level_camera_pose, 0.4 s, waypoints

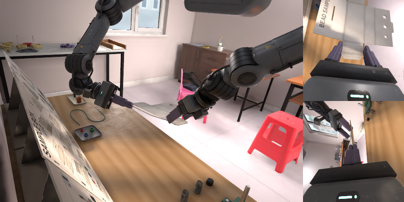R -54 318 661, 94 20 -29, -30 87 -38, 1. L 123 325 609, -40 78 48, 82 7 57, 64. Base. Camera 1285, 4 41 91, 100 -9 0
R486579415594520471470587462001 L531581402460578548582507557064 B500500500

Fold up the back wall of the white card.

R490585414584541465446563444000 L532594400459578546578504562058 B500501500
